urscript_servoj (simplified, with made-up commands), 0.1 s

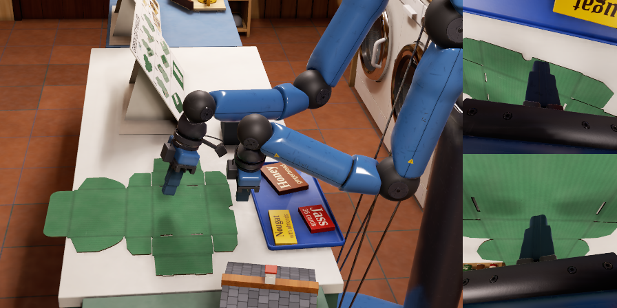R joints -24 24 77 -3 -82 9, 610 5 57, 32 8 -94, -25 97 0, 0. L joints -13 3 109 18 -105 18, 441 62 70, 3 -32 -95, 2 95 -32, 0. Torso joints 714. Base. Camera 661 1436 1017, -12 -85 -51, -99 12 3
right: servoj([-0.4146, 0.4249, 1.3419, -0.0549, -1.4378, 0.1643])
right: rq_move(255)
left: servoj([-0.2301, 0.0497, 1.9044, 0.3198, -1.8296, 0.3160])
left: rq_move(255)
set_torso([0.714])
set_base([0.000, 0.000, 0.0000])

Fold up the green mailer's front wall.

right: servoj([-0.4126, 0.4268, 1.3404, -0.0541, -1.4380, 0.1651])
left: servoj([-0.2697, 0.0016, 1.8765, 0.3455, -1.7680, 0.3422])
set_base([0.000, 0.000, 0.0003])
